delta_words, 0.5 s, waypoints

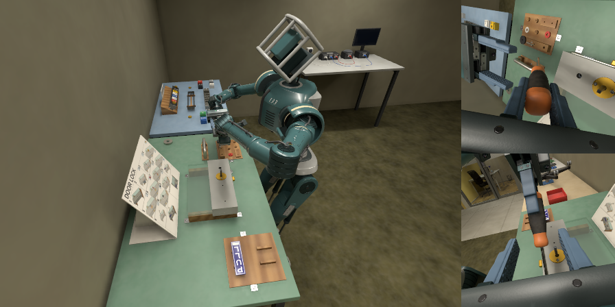R -57 606 1030, 16 24 -96, -99 3 -16, 56. L -44 601 947, -7 71 70, 10 70 -71, 28. Base. Camera 887, -1 59 81, 100 1 0

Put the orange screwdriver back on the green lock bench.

R right 9 down 15 near 60 tipright 1 L right 0 tipaway 0 close 28
